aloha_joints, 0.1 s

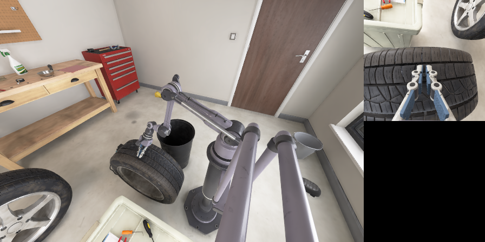R joints 4 69 166 32 80 82, 512 83 674, 22 50 -84, 97 -5 22, 6. Camera 36 403 1396, 33 -69 -64, -90 -43 0
[0.078, 1.207, 2.895, 0.554, 1.392, 1.433, 0.05]

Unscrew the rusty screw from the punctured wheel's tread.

[0.081, 1.246, 2.843, 0.545, 1.483, 1.303, 0.00]
